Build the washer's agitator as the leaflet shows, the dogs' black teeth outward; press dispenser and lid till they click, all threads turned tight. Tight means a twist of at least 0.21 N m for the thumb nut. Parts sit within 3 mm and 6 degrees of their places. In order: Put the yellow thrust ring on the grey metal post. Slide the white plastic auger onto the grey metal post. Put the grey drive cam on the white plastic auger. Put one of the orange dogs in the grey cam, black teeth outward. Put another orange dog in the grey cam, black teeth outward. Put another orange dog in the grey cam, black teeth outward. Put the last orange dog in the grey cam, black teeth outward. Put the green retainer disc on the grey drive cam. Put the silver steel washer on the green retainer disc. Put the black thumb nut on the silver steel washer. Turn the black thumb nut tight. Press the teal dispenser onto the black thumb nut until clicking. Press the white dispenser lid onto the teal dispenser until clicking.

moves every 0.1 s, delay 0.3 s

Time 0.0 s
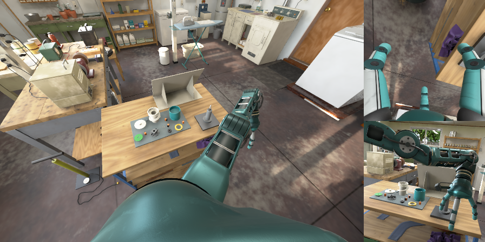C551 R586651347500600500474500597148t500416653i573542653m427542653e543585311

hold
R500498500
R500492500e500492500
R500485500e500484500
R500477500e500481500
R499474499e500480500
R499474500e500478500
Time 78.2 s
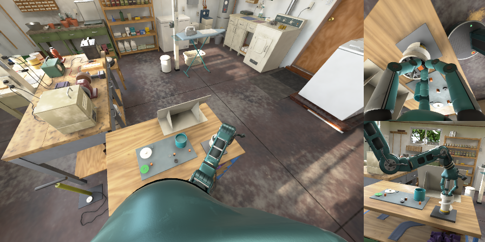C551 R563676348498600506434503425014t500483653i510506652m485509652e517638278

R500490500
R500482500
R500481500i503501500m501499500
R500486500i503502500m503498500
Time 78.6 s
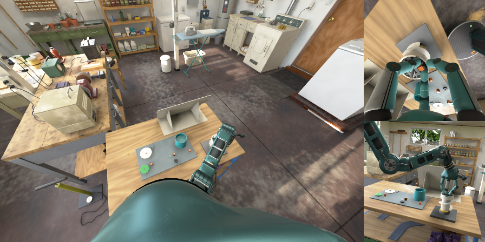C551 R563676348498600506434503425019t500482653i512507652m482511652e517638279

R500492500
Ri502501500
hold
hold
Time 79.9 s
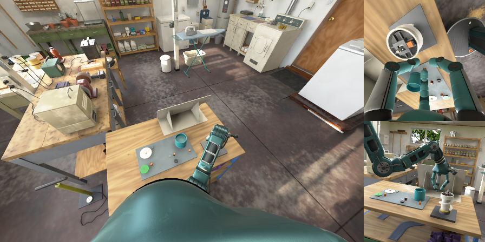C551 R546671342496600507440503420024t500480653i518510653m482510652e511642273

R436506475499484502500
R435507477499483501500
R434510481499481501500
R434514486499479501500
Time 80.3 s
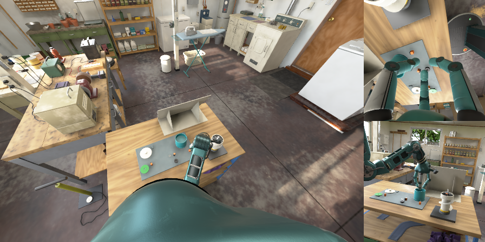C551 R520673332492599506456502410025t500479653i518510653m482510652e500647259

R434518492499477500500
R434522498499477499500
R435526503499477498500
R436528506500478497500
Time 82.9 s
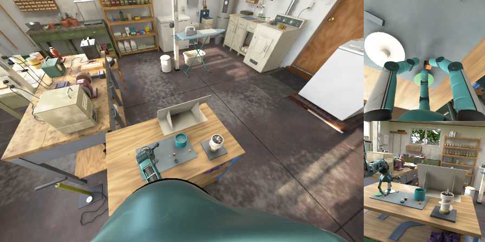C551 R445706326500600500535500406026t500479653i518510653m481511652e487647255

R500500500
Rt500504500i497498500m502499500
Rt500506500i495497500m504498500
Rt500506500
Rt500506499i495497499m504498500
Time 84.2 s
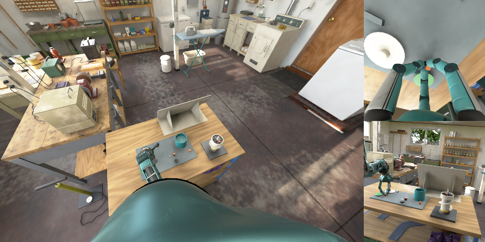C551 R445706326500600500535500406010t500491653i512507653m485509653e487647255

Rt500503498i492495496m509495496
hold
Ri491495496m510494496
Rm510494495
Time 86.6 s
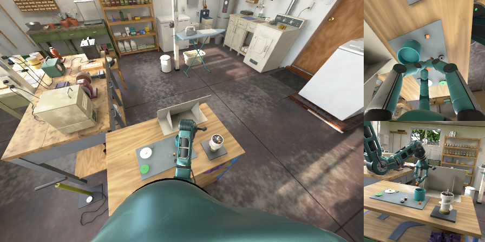C551 R509670352488599502450496413005t500494651i510506653m487508652e499642276

R567491505502527502500m512491493
R566493504502527502500m512491493
R560496503502525501500m512491493
R552499502502522500500m512491493
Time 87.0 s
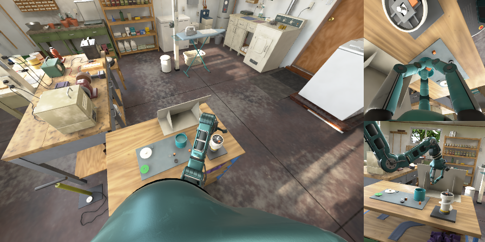C551 R537665355485599508422494438006t500494651i510506653m487508652e510637284

R538507501502516500500m512491493
R525514501501510499500m512491492
R511516500500505499500t499503498m512491492
R503511500t499503498m512490492
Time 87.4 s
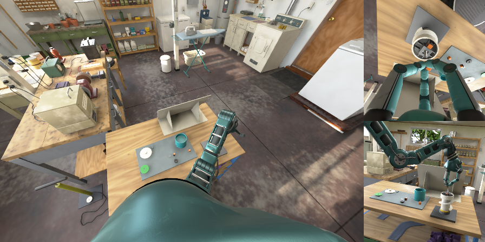C551 R561664356487598516405492469005t500494651i510506653m487508652e521631289

R499506500m512491493
Ri487493492m512490493
Rm512490493
Rm512490493
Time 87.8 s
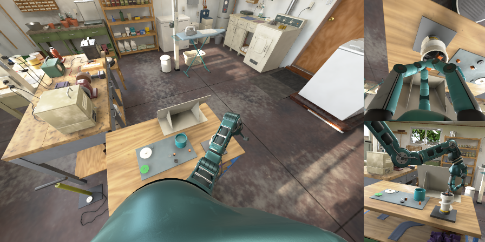C551 R568669356489598518403492478005t500494651i510506653m487508652e524630289

R500500500m512490493
Rm512490493
Rm512490493
Rm512490493
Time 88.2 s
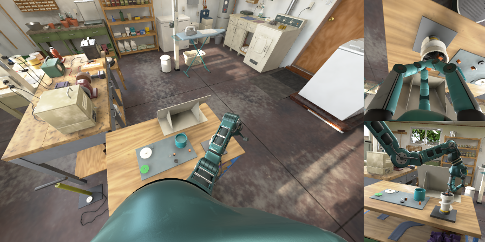C551 R568669356489598518403493478005t500494651i510506652m487508652e523630289

Rm512490493
Rm512490492
Rm512490492
R500503500m512489492
R500506500m512490493
R500508500500499500500m512489493
R499507500m512489493
R498506499m512489492
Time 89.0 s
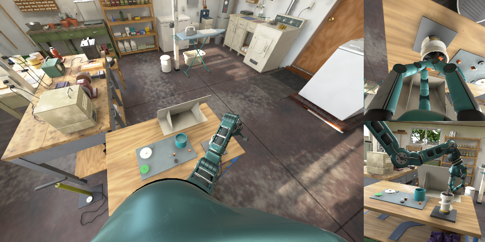C551 R568670357489598518403493478005t500494651i510506652m487508652e523630289

R498505499m512489492
R498504499m512489492
R499504500m512489492
Rm512489492
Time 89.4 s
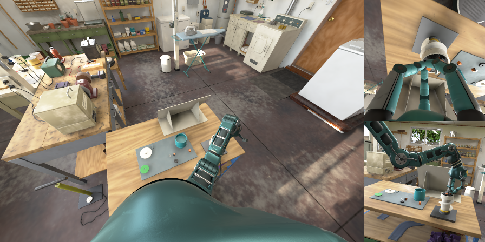C551 R568673356489598518403493477005t500494651i510506652m487508652e523631288

R500502499m512489492
R500501498m512489492
Rm512489492
R499501499498500499500m512489492
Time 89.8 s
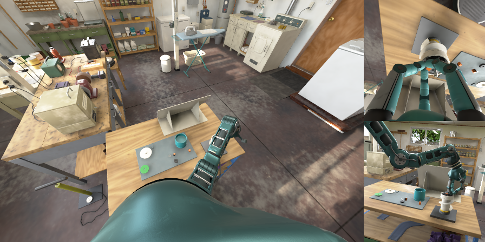C551 R568674356489598518403493477005t500494651i510506652m487508652e522631288

R499501501495500498500m512489492
R499502503491499497500m512489492
R499503505489497497500m512489492
R498502506489495497500m512489492
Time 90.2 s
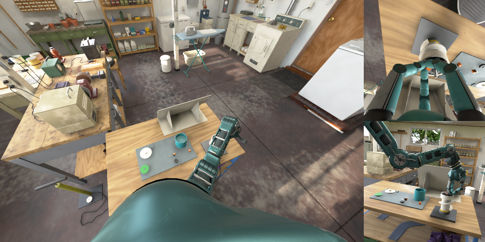C551 R568674356489598517403493477005t500494651i510506652m487508652e522631287

R498501506490494497500m512489492
R499501504494494498500m512489492
R499501503498494499500m512489492
R500500501500496499500m512489492
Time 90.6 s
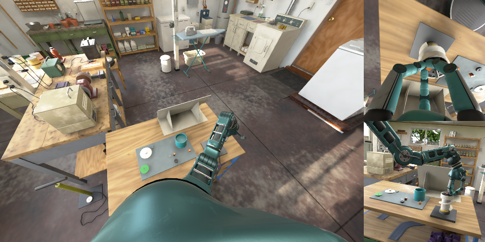C551 R568676357493600503403494475005t500494651i510506652m487507652e523626294

Rm512489492
R500500500i487493492m512489492
Ri487493492m512489492
Ri487493492m512489492
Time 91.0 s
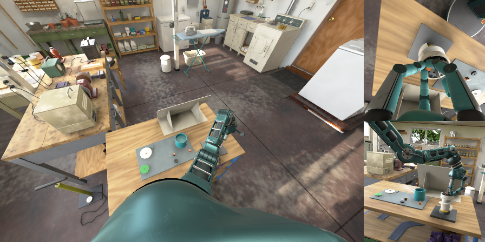C551 R567676358495600497406494468005t500494651i510506652m487507652e523624296

Ri487493492m512489492
Rt500502499i490494494m509492494
Rt500501499i496498498m503497498
R501498500t500499500i501500500m499500500
R501492500t500499500
R501486500t500498500i501501500m499501500
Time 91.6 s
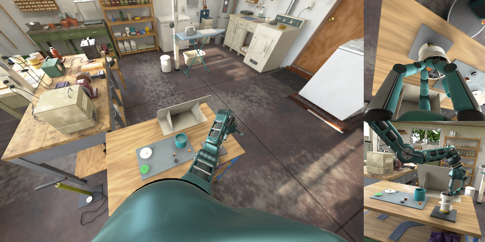C551 R567676358495600497406495467006t500494651i510506652m487508652e523624296

R500483500t500497500i502501500m498501500
R500484500t500492500i504503499m496502499
R500489500t500492501m496502500
R500494500t500493501m498501500
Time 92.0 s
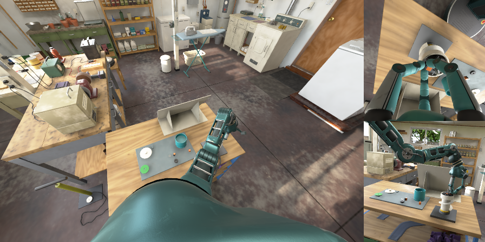C551 R568672358495600497406495468010t500492651i512507653m485509653e523624296

Rt500496501m501500500
Rm503499500
hold
hold
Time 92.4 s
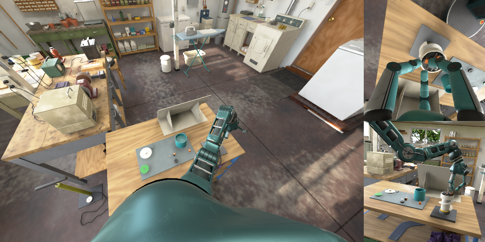C551 R568668358495600497406495468021t500483652i516509652m482511652e523623297

hold
R495491499t500497500i502501500m498501500
R488482497500499500500
R471478492500498500500
R454482487499497500500
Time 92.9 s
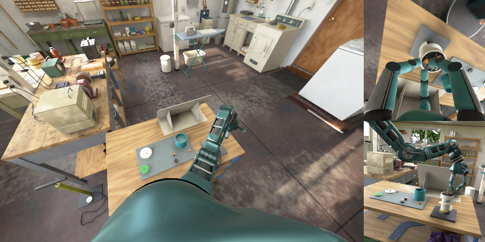C551 R568668358495600497406495467020t500482652i516509652m484509652e523623297

R439490485499497500500
R432498484499498501500
R430508485499498501500
R432516487
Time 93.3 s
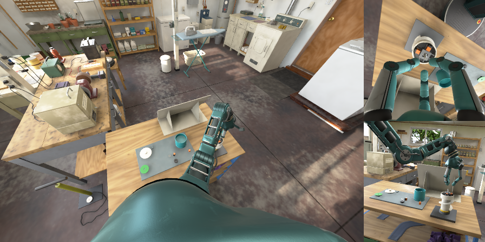C551 R557661355496600498406495465025t500479652i518510652m482510652e518627295

R434524488499499501500
R437530489
R440536490500499500500
R443540490501498499500
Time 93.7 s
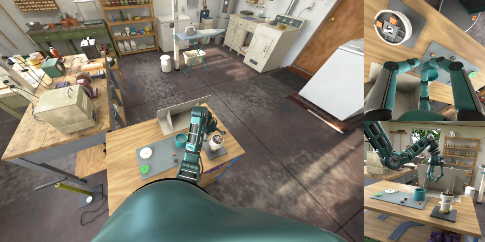C551 R530663350496600497407495463025t500479652i518510652m482510652e504636288

R447544489501497499500
R452545489501497499500
R461541489502498498500
R470535490502498498500
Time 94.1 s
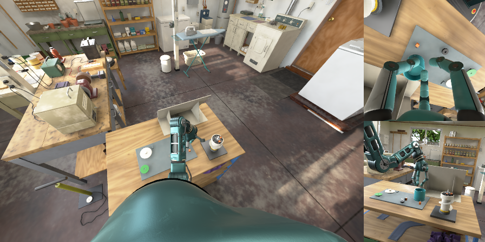C551 R505677346497600497408496461025t500479652i518510652m482510652e493641278

R479526491501498499500
R486517494501498500500
R493509497
hold
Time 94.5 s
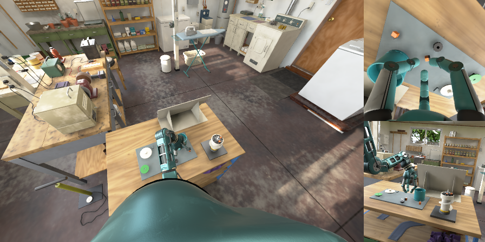C551 R488694341500600499409500458025t500479652i518510652m482510652e488644271

hold
hold
hold
hold
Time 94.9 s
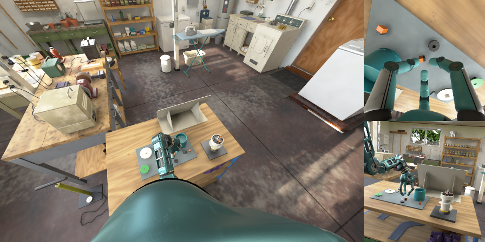C551 R485698340500600500410500456025t500479652i518510652m482510652e487644269

hold
R500508500
R500515500500499500500
R500519499
R500516500
R500511500
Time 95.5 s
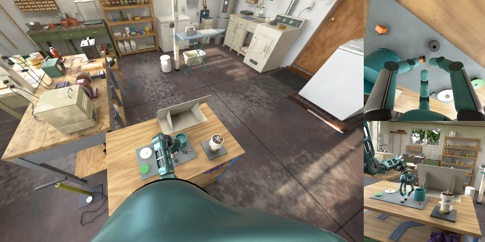C551 R485700340500600500410500456025t500479652i518510652m482510652e487644269

R500505500
R500502500
hold
hold
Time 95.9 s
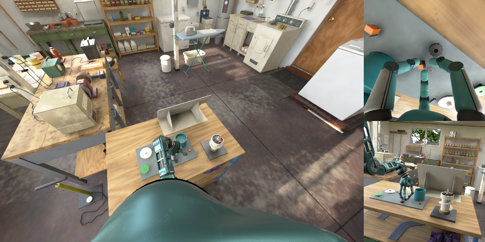C551 R485706340500600500410500456025t500479652i518510652m482510652e487644269

hold
Rt500504500i497498500m504498500
hold
Rt500504500m504498500
Rt500504500i496498500m504498500
Rt500504500m504498500
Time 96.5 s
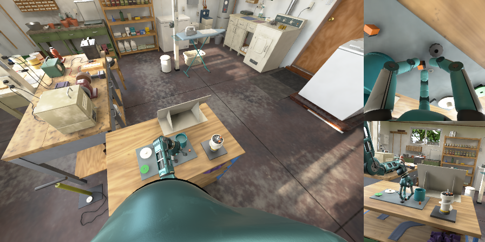C551 R485706340500600500410500456024t500480652i518510652m483510652e487644269

Rt500502500i497498500m502499500
Rt500499500i496498501m500500499
Ri496498500m500500499
Ri496498500
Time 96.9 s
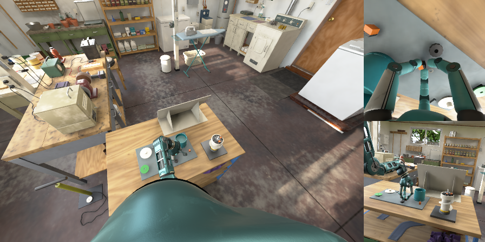C551 R485706340500600500410500456015t500484653i514508652m486508653e487644269

Ri495497500
hold
Ri495497500
Rt500504498i497498497m504498498
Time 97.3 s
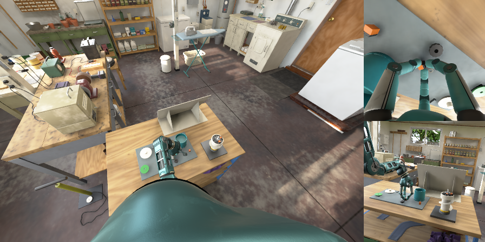C551 R485706340500600500410500456013t500483653i510506653m486508652e487644269

Rt500507497i494496495m508496496
Rt500504498i497499497m505497498
Rt500504499i497498498m505497498
Rt500504498m506497497
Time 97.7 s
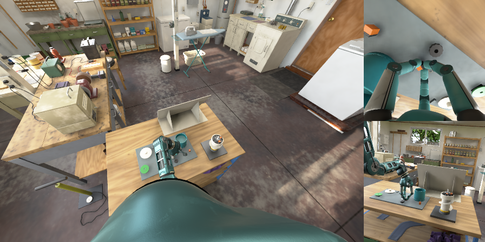C551 R485706340500600500410500456009t500484652i505503653m487508652e487644269

Rt500505498i496498497
Rm507496497
R500494500t500505498i495497497
R501484500
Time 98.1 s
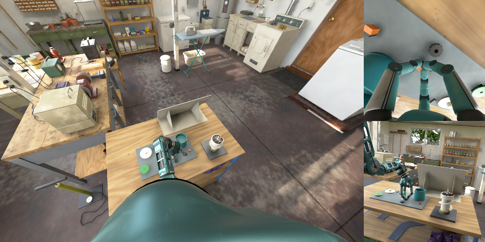C551 R485706340500600500410500456006t500485652i504503651m488507652e487644269

R510475502501505501500t500506497m507496496
R527470505501512502500
R544468508502520503500m508496496
R557470510503525504500t500507497m508496496
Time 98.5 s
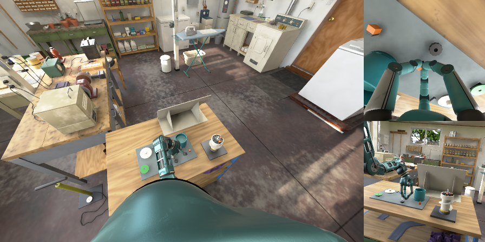C551 R485704340500600500410500456005t500485652i504502651m488507652e488645268

R563472510504529504500i494496496m509495495
R565472510505530504500
R564472511505530503500
R564473511505530503500m509495495
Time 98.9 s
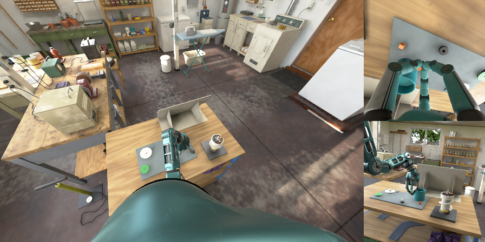C551 R500691343496600504402497479005t500486652i504502651m488507651e492644272

R560474510504528502500
R555476509504525502500
R547479508503521501500
R537483506503516501500t500508496i495497497
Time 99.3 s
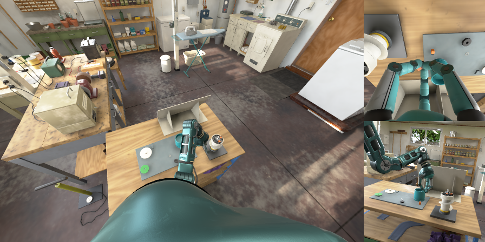C551 R527680347494599514403491521005t500486652i504502650m489507651e502640281

R526487504502511500500
R516492503501507500500
R507496501500504500500
R502498501
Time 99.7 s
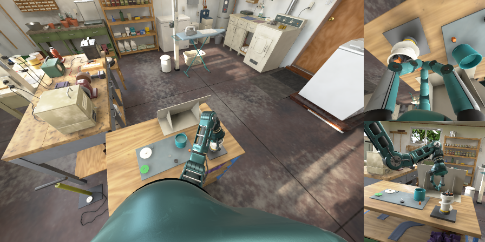C551 R546671350496598520414487549005t500486652i504502650m489507651e511634289

R500500500
hold
Ri496497497m510495494
hold
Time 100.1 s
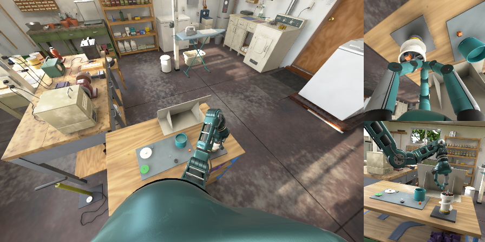C551 R551669351497598521417486554005t500486651i504502651m489507651e514632291

hold
hold
R500504499501501499500
R499507499
R499508499
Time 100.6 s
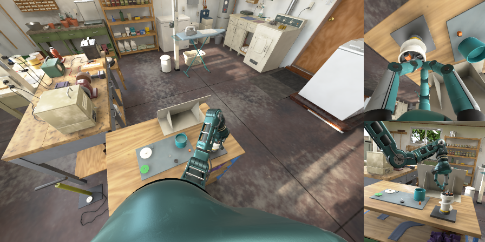C551 R551669351497598521417486554005t500486651i504502650m489506651e514632291

R500506501501500500500i496497498m510496495
R502506501
R502505501i496497498m510496495
R502505500m510496495
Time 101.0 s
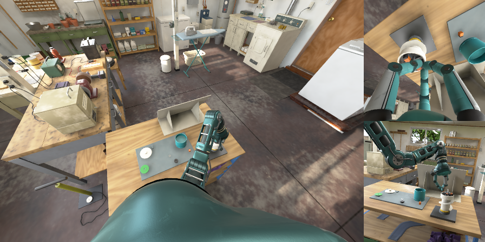C551 R551671351498598522418486555005t500486651i504502650m489506651e513633290

R501504500m510496495
Rm510496495
R500501499m510496495
R500501498m510496495
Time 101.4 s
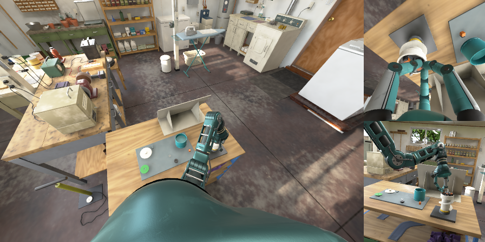C551 R551673351498597523418486555005t500486651i504502651m489507651e513633289

Rm510496495
R500501500497500499500m511496495
R499501501494500497500m511496495
R498502503492500496500m511496494
